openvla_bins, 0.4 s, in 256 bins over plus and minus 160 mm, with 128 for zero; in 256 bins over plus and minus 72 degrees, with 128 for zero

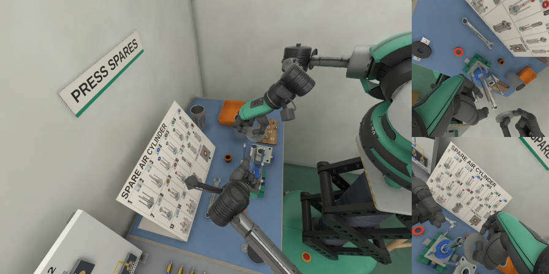R 142 -11 643, 11 66 74, -96 -12 25, 7, tips 17 30 106, 18 61 108, 6 44 65, -10 42 58, -22 41 52. L 125 81 590, 46 -65 60, -7 -70 -71, 12, tips 15 -27 124, 15 -66 126, 6 -43 74, -10 -41 66, -22 -39 59. Base. Camera 729, -10 -67 -74

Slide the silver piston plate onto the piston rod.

124 152 123 127 125 125 0 128 128 128 128 128 128 128 129 127 128 128 128 128 128 128 128 128 128 128 128 128 34 128 128 128 128 128 128 128 128 128 128 128 128 128 128 128 128 128 128
